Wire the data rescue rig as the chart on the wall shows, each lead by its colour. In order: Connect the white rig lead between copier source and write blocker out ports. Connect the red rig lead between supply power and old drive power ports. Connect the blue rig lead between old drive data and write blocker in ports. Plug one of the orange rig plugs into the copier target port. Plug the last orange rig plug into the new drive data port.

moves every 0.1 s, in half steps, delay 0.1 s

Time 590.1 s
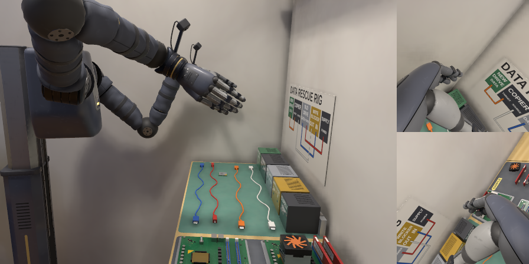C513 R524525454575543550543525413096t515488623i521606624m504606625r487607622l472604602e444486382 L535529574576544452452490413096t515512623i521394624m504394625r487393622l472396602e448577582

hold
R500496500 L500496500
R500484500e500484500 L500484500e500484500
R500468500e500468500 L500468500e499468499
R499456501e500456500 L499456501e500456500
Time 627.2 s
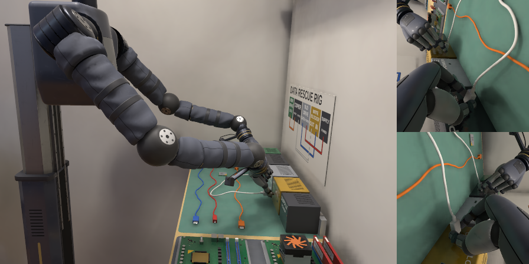C513 R566610491563577513478502597003t525536623i515561627m506545562r490544556l478542551e482553418 L568611542557581489517500598003t523466623i516440626m506455562r490457556l478458551e473550576

Rt496520492i505474490
Rt496522490i506471487 Lt498473488
Rt496524489i506467485
R514502497501498499500t496525488i507466484
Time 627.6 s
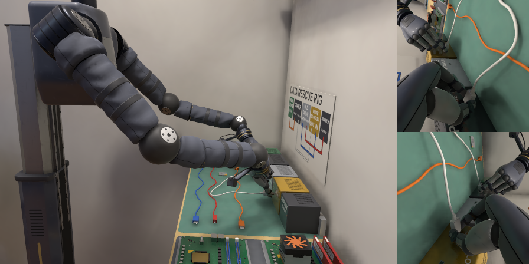C513 R566611491562577515474502597001t526538623i515561627m506545562r490544556l478542551e483552419 L568611542557581489517500598003t523466623i516440626m506455562r490457556l478458551e473550575

R514504494500490500500
R514504492499484499500
R517504492499484499500
R520504492500486500500
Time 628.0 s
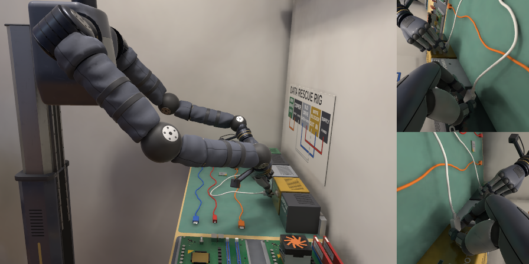C513 R567611491561577518469502595000t528539622i515561627m506545562r490544556l478542551e484551420 L568611542557581489517500598003t523466623i516440626m506455562r490457556l478458551e473550575

R523504492500490500500t493523490
R526504492500492497500
Rt491521491
hold
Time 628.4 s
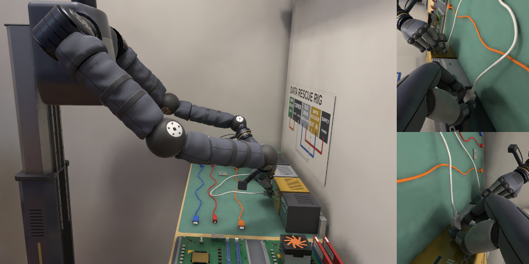C513 R568611491558577526458502591000t530542621i515562627m506545562r490544556l478542551e487549423 L568611543558581489517500598003t522466623i516440626m506455562r490457556l478458551e473550575

R516504496499506499500t489518492i507463482
R511504497499510499500
R510504496
hold
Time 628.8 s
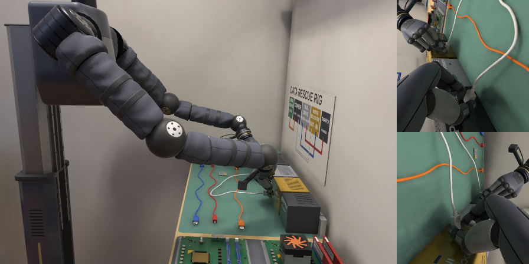C513 R567611491559577524460502591000t530542621i515562627m506545562r490544556l478542551e486550422 L568611542557581489517501598003t523466623i516440626m506455562r490457556l478458551e473550575

R513504496
hold
hold
R503504497501506501500
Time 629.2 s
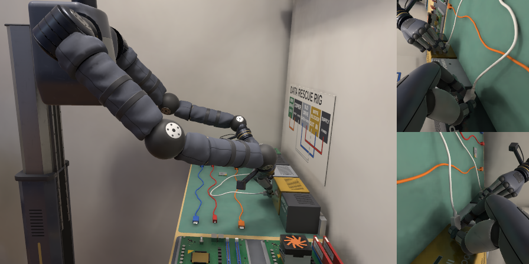C513 R567611491559577524460502592000t530541621i515562627m506545562r490544556l478542551e486550422 L568611543557581489517501598003t523466623i516440626m506455562r490457556l478458551e473550576

R490504499500512503500
R475508500500520506500
R460510503500524508500t492522490i507465483e473514459
R456510507500528508500t491516494i505473489
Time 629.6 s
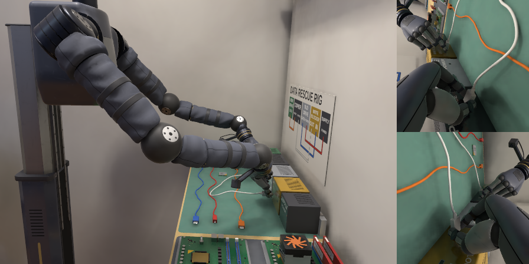C513 R564611491559578519468502595000t529539622i515561627m506545562r490544556l478542551e483552418 L568611542557581489517501598003t523465623i516440626m506455562r490457556l478458551e473550576

R458514508500526508500t490508498i503482494
R463522508501518507500t490509497i503483494
R470528507501512504500t493512496
R480530503t498515495i503484495
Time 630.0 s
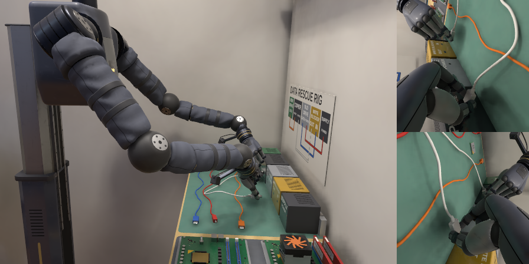C513 R555614492557582508485500599003t523535624i515561627m506545562r490544556l478542551e477555413 L568611542557581489517501598003t523466623i516440626m506455562r490457556l478458551e473550576

R493524501
R500514500
Rt501517494i502482494
R503508500t503520492i503479493
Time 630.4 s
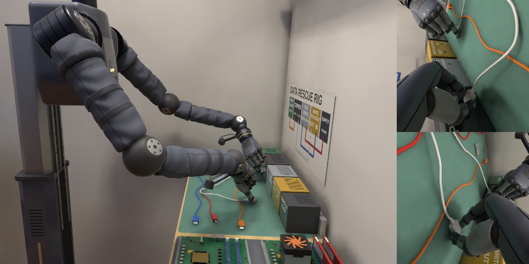C513 R552618492557582507488500599004t522534624i516561627m506545562r490544556l478542551e475557413 L568611542557581490517500598003t523466623i516440626m506455562r490457556l478458551e473550576

Rt504523490i504477491
Rt503519493i503481494
Rt501506498i501494498
Rt499499500i500501500
